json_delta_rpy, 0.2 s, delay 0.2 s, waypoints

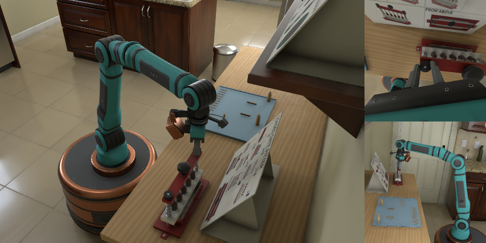R 761 -105 181, 0 0 -100, 60 -80 0, 27. Base. Camera 1278 -783 948, -52 60 -61, 75 66 1

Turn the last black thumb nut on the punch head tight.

{"arm": {"position": {"x": -0.1, "y": 0.0, "z": 0.2}, "rotation": {"roll": -0.1, "pitch": 0.1, "yaw": -32.1}, "grip": 0.34}, "base": {"forward": -0.1, "left": -0.4, "turn_left": 0.0}}
